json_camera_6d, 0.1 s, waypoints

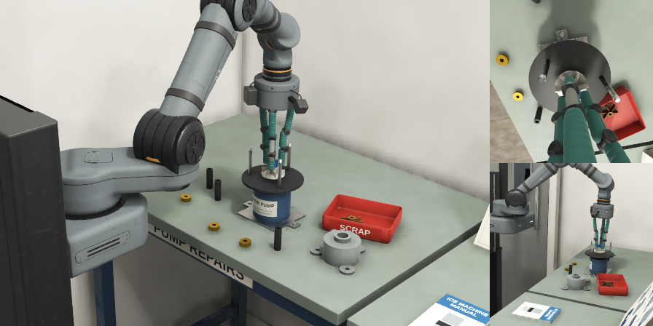R 65 -7 1865, -2 91 41, 21 -40 89, 24. Base. Camera 912, 2 -91 -42
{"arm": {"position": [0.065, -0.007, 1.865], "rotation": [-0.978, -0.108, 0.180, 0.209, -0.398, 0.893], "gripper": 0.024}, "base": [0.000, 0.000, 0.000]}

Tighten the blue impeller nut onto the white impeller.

{"arm": {"position": [0.065, -0.007, 1.864], "rotation": [-0.976, -0.110, 0.186, 0.215, -0.397, 0.892], "gripper": 0.014}, "base": [0.000, -0.001, 0.000]}
